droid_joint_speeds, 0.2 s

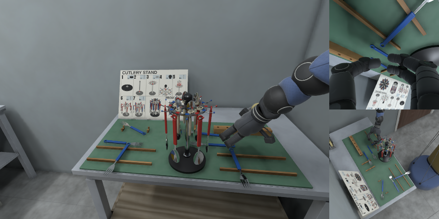R joints 39 76 -76 106 -26 -13 -25, 658 -484 87, 45 27 -85, -60 80 -7, 13, tips 0 -19 159, 15 17 160, -15 17 160. Torso joints 896. Base. Camera 76 -320 504, 88 16 -44, 15 -99 -5

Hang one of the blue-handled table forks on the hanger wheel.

[0.54, -0.44, -0.10, -0.27, -1.19, -0.22, -0.85, 0.91, 0.000, 0.000, 0.000, 0.000, 0.000, 0.000, 0.000, 0.000, 0.000, -0.003, 0.000, 0.000, 0.00]
